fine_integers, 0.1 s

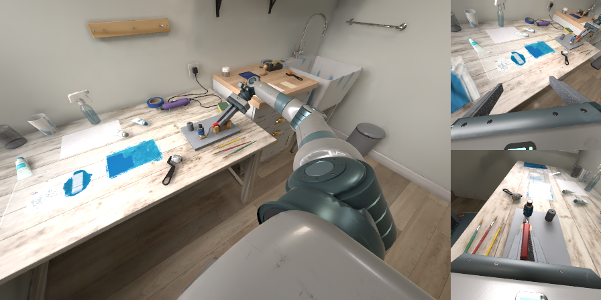R 609 -490 74, 16 81 -57, 98 -19 0, 17. L 563 358 185, 45 -63 -63, -62 -73 30, 128. Base. Camera 112 -56 549, 50 -48 -72, -69 -72 0
60863,-49037,7430,-18201,-15007,-9548,1665,56303,35828,18505,23399,-6783,9048,12800,0,0,0

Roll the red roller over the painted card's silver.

60909,-49147,7318,-18197,-14990,-9537,3875,56329,35818,18488,23401,-6785,9047,12800,-18,1,1
